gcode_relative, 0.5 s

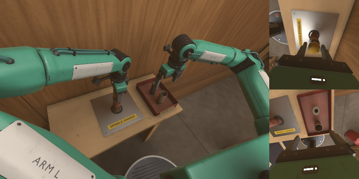R 493 -36 197, 1 0 -100, 20 -98 0, 110. L 507 211 143, 0 0 -100, 100 9 0, 51. Base. Camera 161 296 638, 57 -28 -77, -29 -95 13

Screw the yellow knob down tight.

T1 G91 G1 X-0.2 Y-0.4 Z0.1
T2 G91 G1 X-0.5 Y-0.4 Z-0.4 A0.0 B0.2 C9.6 S28.8
